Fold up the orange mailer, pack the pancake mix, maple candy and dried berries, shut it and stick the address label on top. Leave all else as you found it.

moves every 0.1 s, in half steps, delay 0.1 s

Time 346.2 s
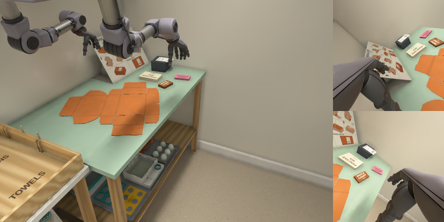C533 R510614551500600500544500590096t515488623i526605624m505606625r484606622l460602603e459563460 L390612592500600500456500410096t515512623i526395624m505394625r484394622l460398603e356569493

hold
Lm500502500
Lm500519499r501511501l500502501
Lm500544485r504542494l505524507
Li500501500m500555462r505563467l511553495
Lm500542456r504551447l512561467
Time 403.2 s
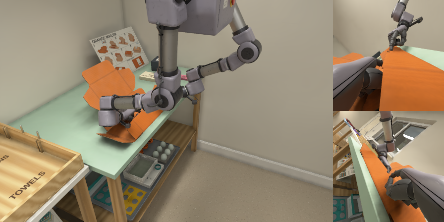C533 R492669522442581502424446465000t533578594i527615619m505540564r489537559l473536554e593586509 L456678502517590539466543416000t533420592i526390621m505460564r489462559l473464554e500603438

R547482474i500496502
R549494474i500496502
R551504476i499495502
R561512501501498499500i500495502 Li499510504
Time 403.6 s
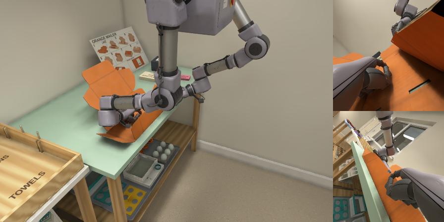C533 R501666517442582502423447465000t533578594i527612621m505540564r489537559l473536554e600580507 L457677502517591539466543416000t533421592i526390621m505460564r489462559l473464554e500603438

R573516538501492499500 Lt499517515
R565512560505482497500i500500499
R542506561508472497500i500502499 Li499510503
R519502554511466496500 Li499509503
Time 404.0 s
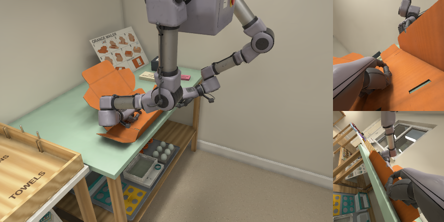C533 R514668525444583500425449457000t533578594i526608622m505540564r489537559l473536554e608578524 L457677502517590539466543416000t533421593i526390622m505460564r489462559l473464554e500603438

R513500549510464495500 Lt499517514
R511500547511462494500
R510500549511462494500 Lt499516514i499510502
R510500546511462494500 Lt499517515
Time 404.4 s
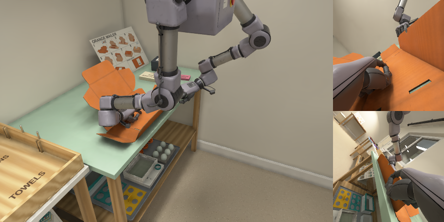C533 R517668535448585492438456435000t533578594i526610621m505540564r489537559l473536554e607579539 L457677502517590539466543416000t533421592i526390622m505460564r489462559l473464554e500603438

R510500549511462496500 Li499508502
R510500543511466496500 Li499508502
R509502538510472495500 Lt499516515
R506502527507478495500
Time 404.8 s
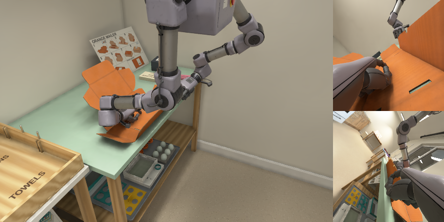C533 R519668544453587486456463418000t533578594i526610621m505540564r489537559l473536554e604580550 L457677502517591539466542416000t533421592i526390621m505460564r489462559l473464554e500603438

R504500517503486497500 Li499509503
R503500508501492499500
R502500504
Lt499515514i499509503
